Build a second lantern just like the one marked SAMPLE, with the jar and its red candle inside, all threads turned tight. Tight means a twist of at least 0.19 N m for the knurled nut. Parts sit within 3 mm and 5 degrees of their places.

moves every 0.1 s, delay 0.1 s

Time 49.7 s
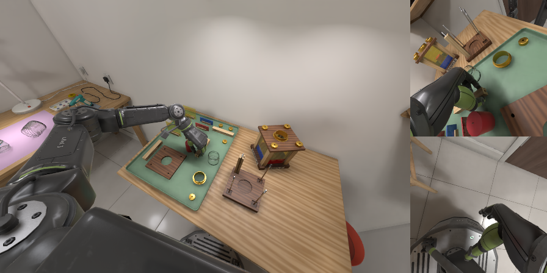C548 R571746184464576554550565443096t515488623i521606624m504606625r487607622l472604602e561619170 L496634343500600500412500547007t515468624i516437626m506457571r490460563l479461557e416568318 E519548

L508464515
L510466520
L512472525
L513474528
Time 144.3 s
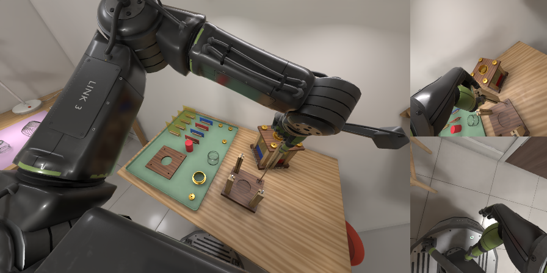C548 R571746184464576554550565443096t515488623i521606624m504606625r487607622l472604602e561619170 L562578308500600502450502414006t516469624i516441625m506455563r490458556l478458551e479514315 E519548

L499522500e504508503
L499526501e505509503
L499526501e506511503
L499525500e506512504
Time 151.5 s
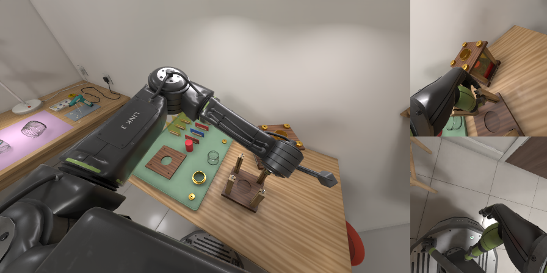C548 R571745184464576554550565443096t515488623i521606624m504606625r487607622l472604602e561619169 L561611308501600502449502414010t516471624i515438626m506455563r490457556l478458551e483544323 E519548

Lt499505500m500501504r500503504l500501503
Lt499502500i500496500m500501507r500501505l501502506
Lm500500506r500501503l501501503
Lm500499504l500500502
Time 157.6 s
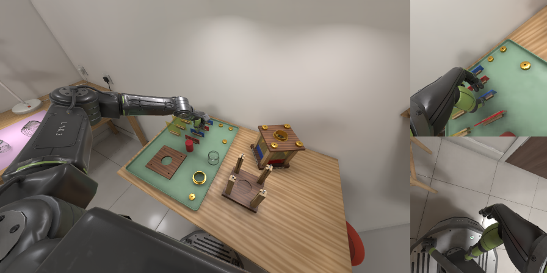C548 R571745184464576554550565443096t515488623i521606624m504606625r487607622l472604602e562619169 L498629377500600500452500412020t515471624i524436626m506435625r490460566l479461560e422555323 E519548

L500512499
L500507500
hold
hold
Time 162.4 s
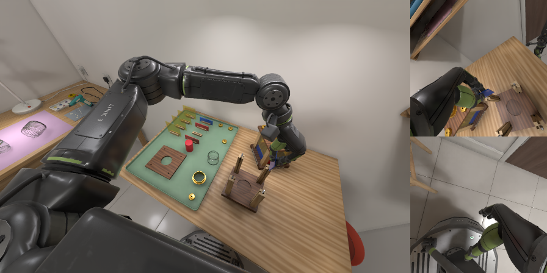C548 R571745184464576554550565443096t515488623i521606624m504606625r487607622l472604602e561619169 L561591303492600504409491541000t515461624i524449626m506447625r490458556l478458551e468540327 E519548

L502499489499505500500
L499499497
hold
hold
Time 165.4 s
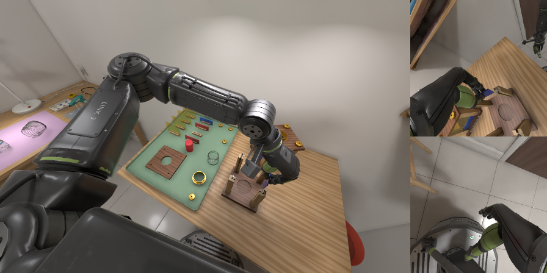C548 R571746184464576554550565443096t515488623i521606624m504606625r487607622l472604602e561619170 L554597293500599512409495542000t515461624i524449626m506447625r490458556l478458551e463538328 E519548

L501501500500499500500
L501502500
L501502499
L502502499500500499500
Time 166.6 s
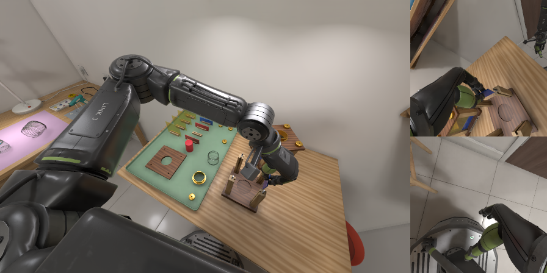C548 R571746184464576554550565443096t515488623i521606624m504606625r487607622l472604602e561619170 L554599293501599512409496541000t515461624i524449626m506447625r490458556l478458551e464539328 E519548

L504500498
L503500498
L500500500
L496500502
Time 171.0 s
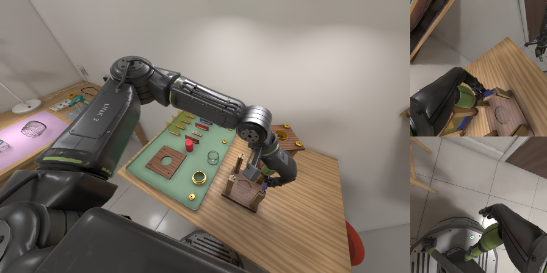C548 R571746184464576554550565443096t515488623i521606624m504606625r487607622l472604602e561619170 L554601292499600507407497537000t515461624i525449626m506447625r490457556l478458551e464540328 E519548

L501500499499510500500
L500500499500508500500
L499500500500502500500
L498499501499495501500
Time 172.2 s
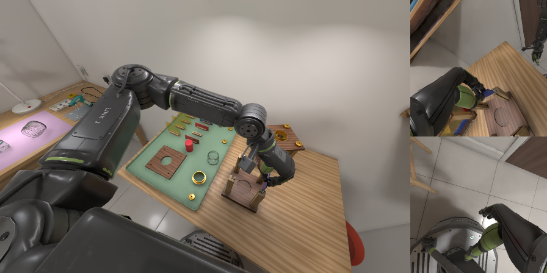C548 R571746184464576554550565443096t515488623i521606624m504606625r487607622l472604602e561619169 L554602293502600500409502541000t515461624i525450625m505447625r490457556l478458551e462544329 E519548

L499499501
hold
hold
hold
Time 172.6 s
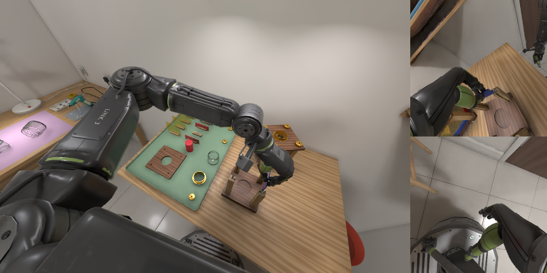C548 R571746184464576554550565443096t515488623i521606624m504606625r487607622l472604602e561619169 L554602293504600499409504541000t515461624i525450625m505447625r490457556l478458551e460546329 E519548

hold
L499482500e501487498
L499466500500500501500e500477497
L498468500502498503500e502477496
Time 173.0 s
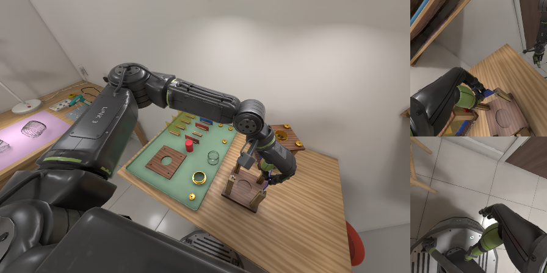C548 R571745184464576554550565443096t515488623i521606624m504606625r487607622l472604602e561619169 L554596293504600499409504541000t515461624i525450625m505447625r490457556l478458551e460543329 E519548

L498480499503496505500e506480496
L498490499502497504500
hold
hold
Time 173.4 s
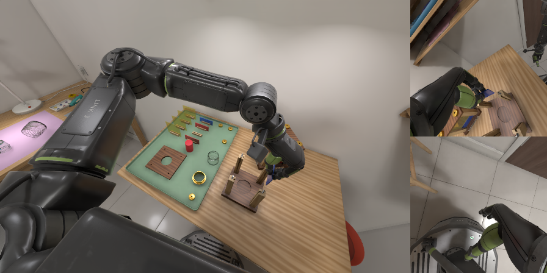C548 R571746184464576554550565443096t515488623i521606624m504606625r487607622l472604602e561619170 L553589293498600502407497537000t515461624i525450625m505447625r490457556l478458551e461535327 E519548

hold
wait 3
L499499500503500498500
L499500499505501496500
L499502498507501495500
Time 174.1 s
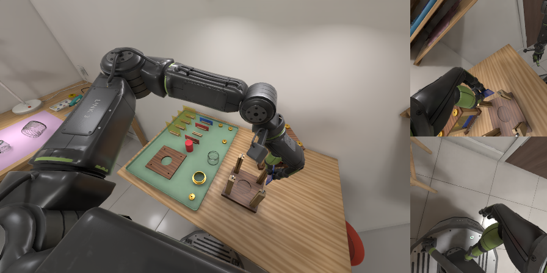C548 R571746184464576554550565443096t515488623i521606624m504606625r487607622l472604602e561619170 L553590293499600504407498537000t515461624i525450625m505447625r490457556l478458551e461535327 E519548

L499506498507501495500
L499509498504501497500
L499510500
L500511500500500499500
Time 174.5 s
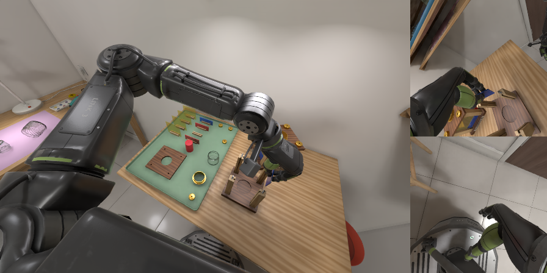C548 R571746184464576554550565443096t515488623i521606624m504606625r487607622l472604602e561619170 L554592292505599512408500539000t515461624i525450625m505447625r490457556l478458551e461534327 E519548

L500511500
L499508500
L499505501e502499499
L499503501e501497499
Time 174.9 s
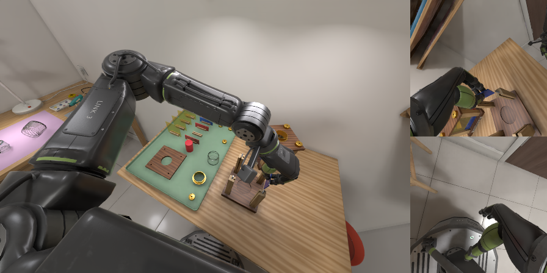C548 R571746184464576554550565443096t515488623i521606624m504606625r487607622l472604602e561619170 L554597292506599512408501539000t515461624i525450625m505447625r490457556l478458551e461537327 E519548

Le500500500
hold
hold
hold
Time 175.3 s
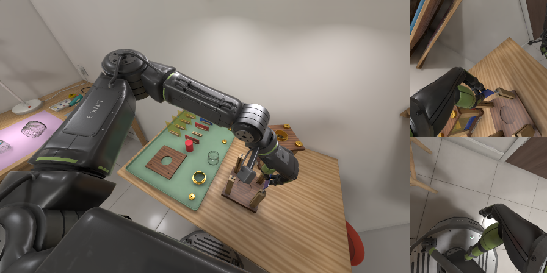C548 R571746184464576554550565443096t515488623i521606624m504606625r487607622l472604602e561619170 L554597292506599512408501539000t515461624i525450625m505447625r490457556l478458551e461536327 E519548

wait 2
L499500500
L500502499t503486495i496510496m500507496
L500503499
L500502500
L501502499
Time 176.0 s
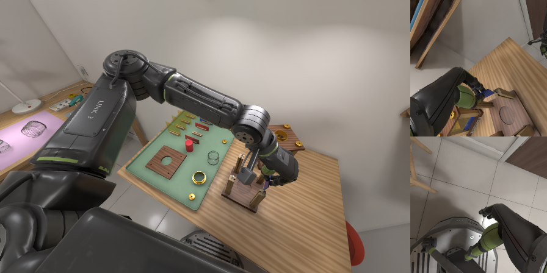C548 R571746184464576554550565443096t515488623i521606624m504606625r487607622l472604602e561619170 L554598292506599512408501539000t515462624i524450625m506448625r490457556l478458551e462537327 E519548

L502502499
hold
hold
L496500501
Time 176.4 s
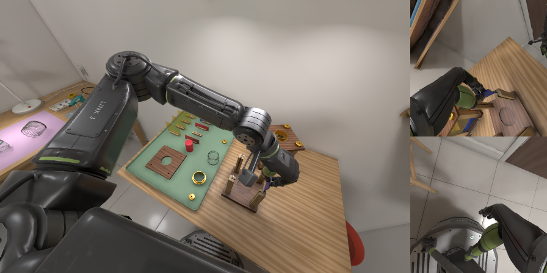C548 R571746184464576554550565443096t515488623i521606624m504606625r487607622l472604602e561619170 L555599291506599512408501539000t515462624i524450625m506448625r490457556l478458551e463537327 E519548

L494500503
hold
hold
L502500499
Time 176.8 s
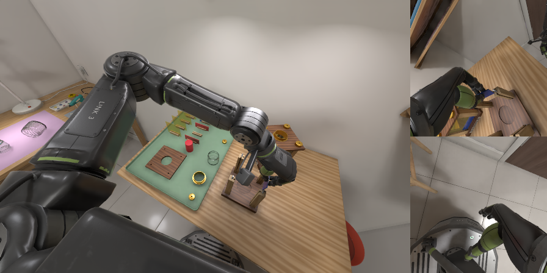C548 R571746184464576554550565443096t515488623i521606624m504606625r487607622l472604602e561619170 L554599292506599512408501539000t515462624i524450625m506448625r490457556l478458551e462537328 E519548

L504500498
L503500498
hold
L496500502
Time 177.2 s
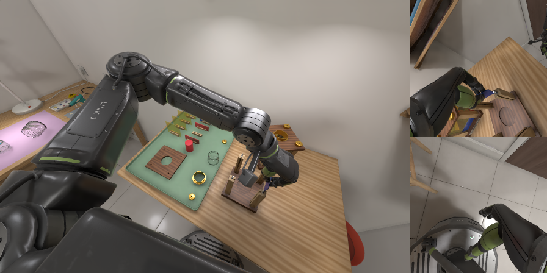C548 R571746184464576554550565443096t515488623i521606624m504606625r487607622l472604602e561619170 L555600291506599512408501539000t515462624i524450625m506448625r490457556l478458551e463538328 E519548

L493500504
hold
L498500501
L502500499
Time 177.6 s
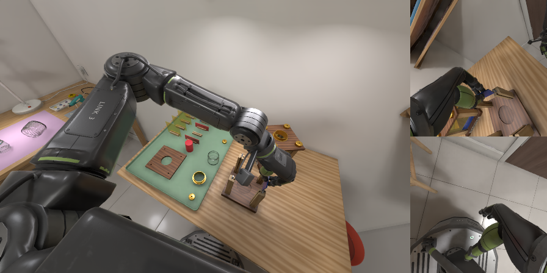C548 R571746184464576554550565443096t515488623i521606624m504606625r487607622l472604602e561619170 L554600292506599512408501539000t515462624i524450626m506448625r490457556l478458551e461538328 E519548

L505500497
hold
L500500500
L496500502
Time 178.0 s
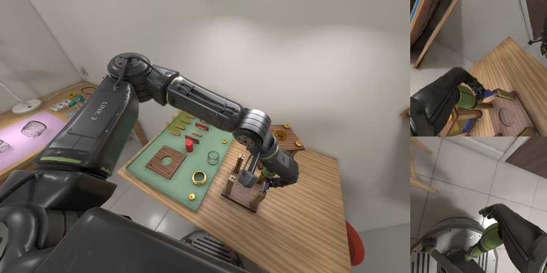C548 R571746184464576554550565443096t515488623i521606624m504606625r487607622l472604602e561619170 L555600291506599512408501539000t514462624i524450625m506447625r490457556l478458551e463538328 E519548

L494500503
L495500503
hold
L502500499
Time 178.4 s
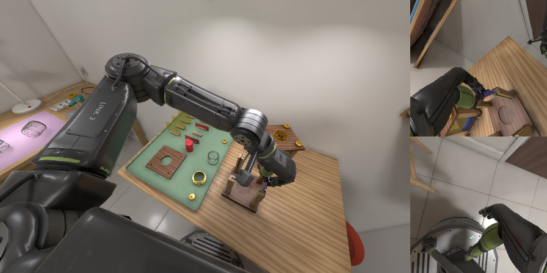C548 R571746184464576554550565443096t515488623i521606624m504606625r487607622l472604602e561619170 L554600292506599512408501539000t515462624i524450625m506448625r490457556l478458551e462538328 E519548

L505500497
hold
hold
L496500502
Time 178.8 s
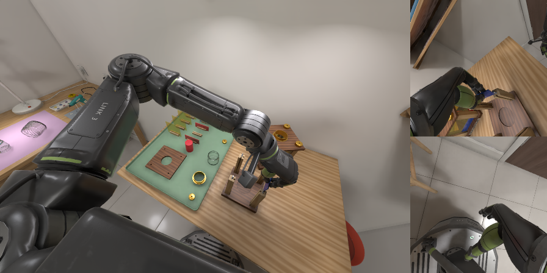C548 R571746184464576554550565443096t515488623i521606624m504606625r487607622l472604602e561619170 L555601291506599512408501539000t514462624i524450625m506447625r490457556l478458551e463538328 E519548

L494500503
L495500501
L499500499500500499500
L499500498500498499500
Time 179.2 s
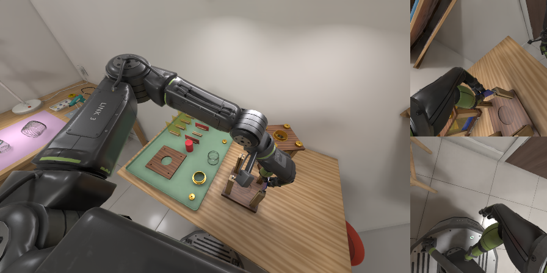C548 R571746184464576554550565443096t515488623i521606624m504606625r487607622l472604602e561619170 L554601292506599512408501539000t515462624i524450625m506448625r490457556l478458551e462539328 E519548

L498500498499497499500
hold
hold
L500500500499504500500
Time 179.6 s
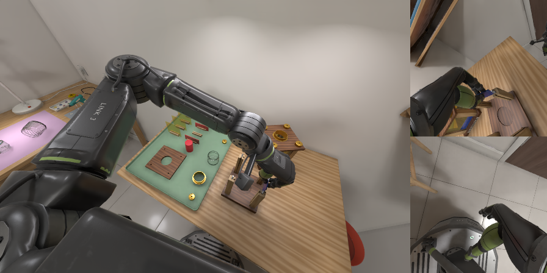C548 R571746184464576554550565443096t515488623i521606624m504606625r487607622l472604602e561619170 L553601291507599512407502536000t514462624i524450625m506448625r490457556l478458551e461539328 E519548

L500500499499507500500e500499500
L500499500499505500500
hold
L499499501500496501500
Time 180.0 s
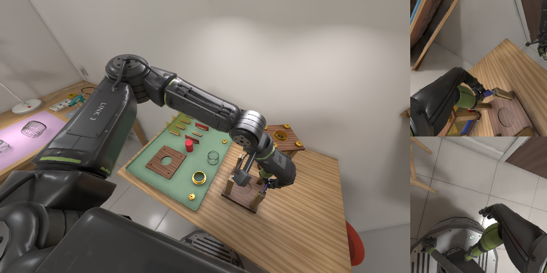C548 R571746184464576554550565443096t515488623i521606624m504606625r487607622l472604602e561619169 L554601291508599510409503542000t514462624i524450625m506448625r490457556l478458551e461539328 E519548

L498500502500492501500
L498500501499494500500
L499499501499498500500
L500499500499504500500
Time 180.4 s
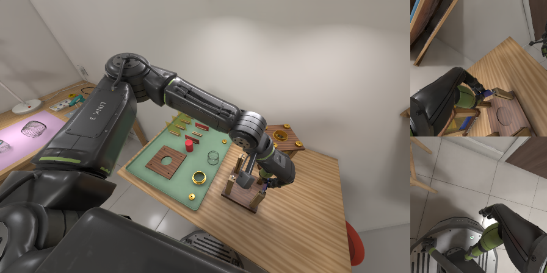C548 R571746184464576554550565443096t515488623i521606624m504606625r487607622l472604602e561619170 L553601291506599510407502535000t514462624i524450625m506448625r490457556l478458551e461538328 E519548

L501499499500509500500
L500500500500507500500
L499500500499502501500
L498500501499495501500
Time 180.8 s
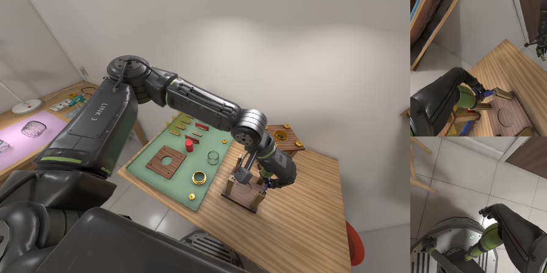C548 R571746184464576554550565443096t515488623i521606624m504606625r487607622l472604602e561619170 L554601291507599509410502543000t514462624i524450625m506448625r490457556l478458551e462540328 E519548

L498499502499490500500
L498499502
Li497508496m500506497
L500500500500505500500
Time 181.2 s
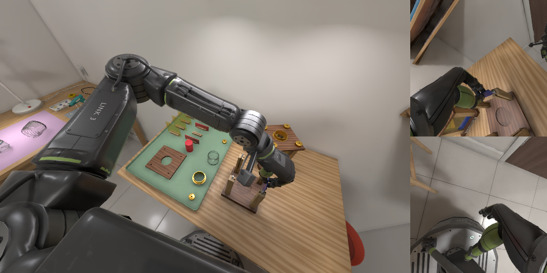C548 R571746184464576554550565443096t515488623i521606624m504606625r487607622l472604602e561619170 L554601292505600508406502535000t514462624i524450625m506447625r490457556l478458551e461539328 E519548

L501500499499510501500
L501500499499508501500
L500500500499502500500
L498499501499494500500e499493499
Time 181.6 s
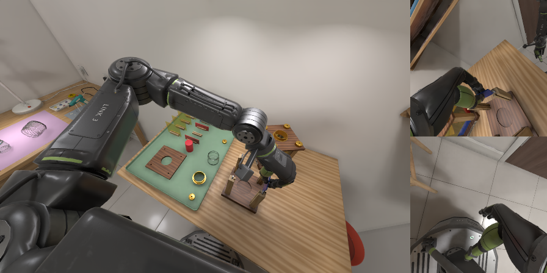C548 R571746184464576554550565443096t515488623i521606624m504606625r487607622l472604602e561619169 L554602291505600507410501544000t514462624i523449625m507448625r490457556l478458551e462540328 E519548

L497499502499489500500
L498499502500492500500
L499500501499498500500
L499500501498503499500
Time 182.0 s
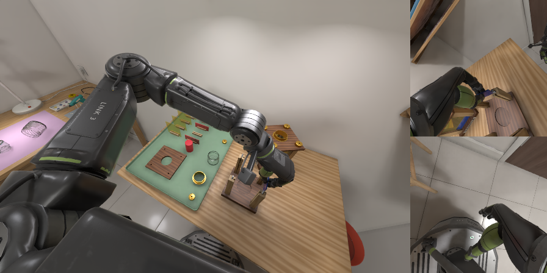C548 R571746184464576554550565443096t515488623i521606624m504606625r487607622l472604602e561619170 L554602292504600506406502534000t514462624i523450625m507447625r490457556l478458551e462538328 E519548

L499500502497505498500
L499500503496503497500
L498500503497501496500
hold
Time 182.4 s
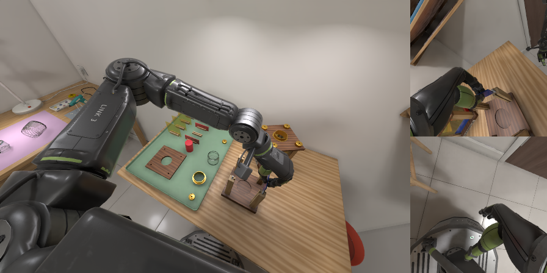C548 R571746184464576554550565443096t515488623i521606624m504606625r487607622l472604602e561619170 L554602292507600502408506538000t514462624i523450625m507447625r490457556l478458551e460541328 E519548

L499499500499500499500
hold
Lt502485495i499508497
L499497501
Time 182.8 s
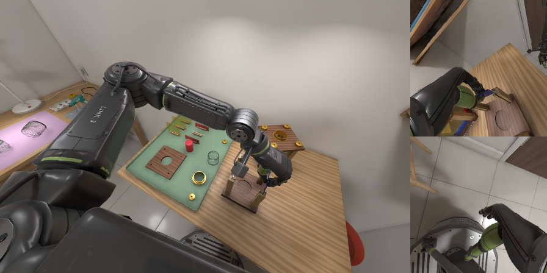C548 R571746184464576554550565443096t515488623i521606624m504606625r487607622l472604602e561619170 L554602292509600500408509538000t514462624i523450625m507447625r490457556l478458551e458543329 E519548

L499484501
L499470500e498482497
L499468500501499503500
L500473501501498506500
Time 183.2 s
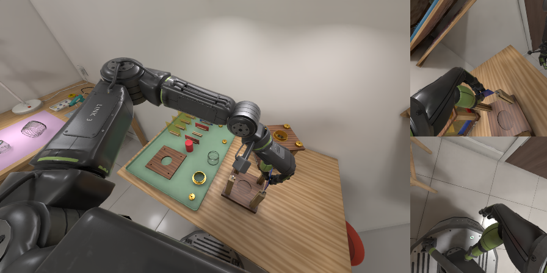C548 R571746184464576554550565443096t515488623i521606624m504606625r487607622l472604602e561619170 L554596292509600500408509538000t514461624i524450625m507447625r490457556l478458551e457539328 E519548

L502482502501496508500
L502491503502495509500
L501496501501497506500
hold
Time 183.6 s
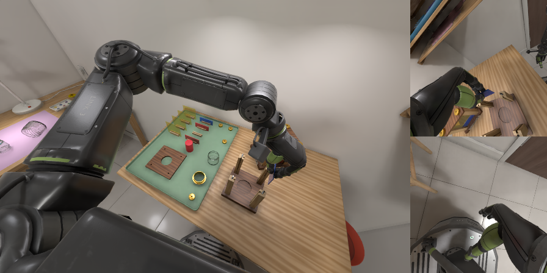C548 R571746184464576554550565443096t515488623i521606624m504606625r487607622l472604602e561619170 L554588293498600503406497533000t514461624i524450625m507447625r490457556l478458551e462531326 E519548

L498499501500500500500
hold
hold
hold
